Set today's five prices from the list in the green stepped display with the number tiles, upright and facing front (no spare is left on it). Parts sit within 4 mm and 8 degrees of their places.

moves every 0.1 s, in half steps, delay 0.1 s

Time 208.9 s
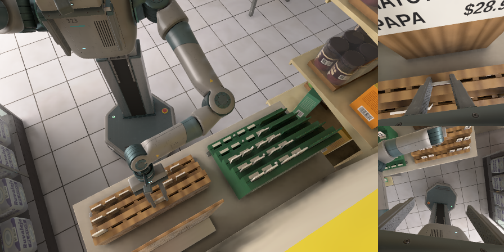C564 R434628372500600501401500486128e352575356 L472746287521590461412500452043e526684365

L498442515e507468493
L499430528e513466496
L513428550e533468513
L535442571e552478531
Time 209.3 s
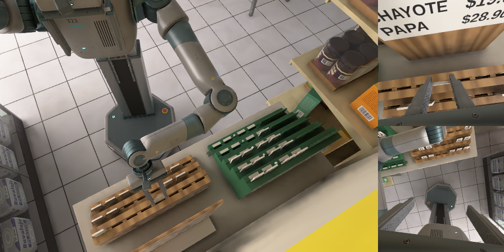C564 R434628372500600501401500486128e352575356 L472736290521590462412500452043e529679365

L567466582e578486556
L594488588e596490578
L611504588
L615510587
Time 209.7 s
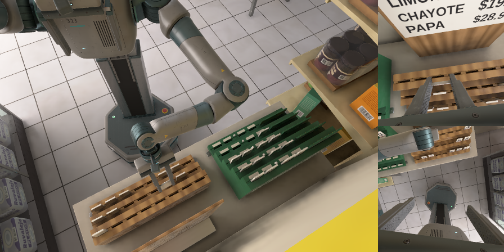C564 R434628372500600501401500486128e352575356 L484731303521590461412500452043e543676376

L617514586
L615514584
L617512586
L617512586e579472628
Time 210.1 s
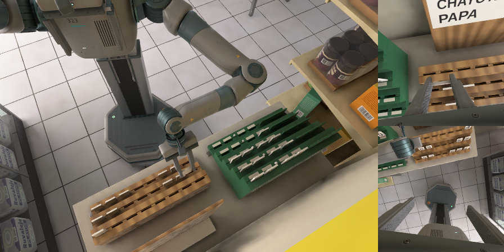C564 R434628372500600501401500486128e352575355 L504733317521590461412500452043e559675396

L617512586e572464632
L615512584
L615512584
L615512584
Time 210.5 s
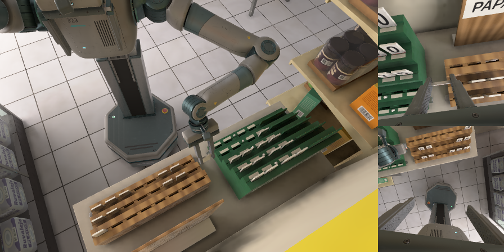C564 R434628372500600501401500486128e352575355 L524736331521590462412500452043e571669419

L615510584
L617510586
L617512586
L617512586
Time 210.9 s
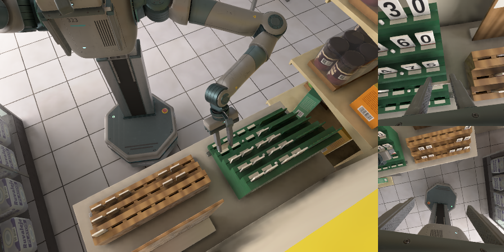C564 R434628372500600501401500486128e352575355 L544738345521590462412500452043e576660443

L615512584
L615514581
L611524564
L600534544
